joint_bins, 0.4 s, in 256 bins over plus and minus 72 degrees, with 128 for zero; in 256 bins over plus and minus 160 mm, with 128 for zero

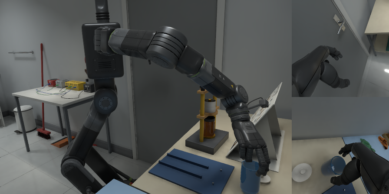R joints 84 60 -121 75 58 -69 124, 442 -565 107, 0 0 -100, -2 -100 0, 74, tips 15 2 125, 24 91 125, 6 91 125, -10 40 66, -22 39 60. L joints -20 63 44 132 66 -89 26, 324 426 344, 0 0 -100, -100 -10 0, 70, tips 15 -4 124, 24 -89 126, 6 -90 126, -10 -40 66, -22 -39 59. Torso joints 379. Base. Camera 41 -1089 503, 12 96 -27, 99 -14 -5

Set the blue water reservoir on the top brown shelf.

127 125 125 125 129 131 130 197 128 128 128 128 128 128 128 128 128 128 128 128 128 128 128 128 128 128 128 128 128 128 187 128 128 128 128 128 128 128 128 128 128 128 128 128 128 128 129 128 128 128
